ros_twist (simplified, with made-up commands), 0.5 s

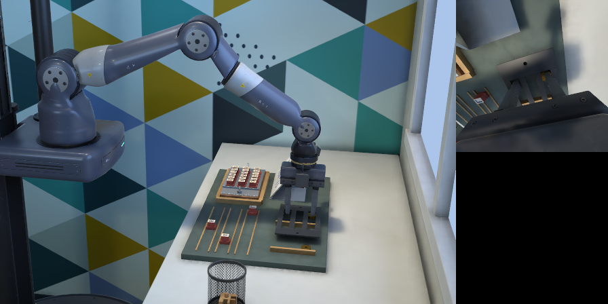R 673 12 36, -1 -5 -100, 100 1 -1, 53. Base. Camera 736 -1555 785, -15 92 -36, 99 17 2

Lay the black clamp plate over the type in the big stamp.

twist: {linear: {x: -0.001, y: 0.000, z: -0.006}, angular: {x: 0.00, y: -0.01, z: 0.00}}
gripper: {position: 0.033}
cmd_vel: {linear: {x: 0.000, y: 0.000}, angular: {z: 0.000}}
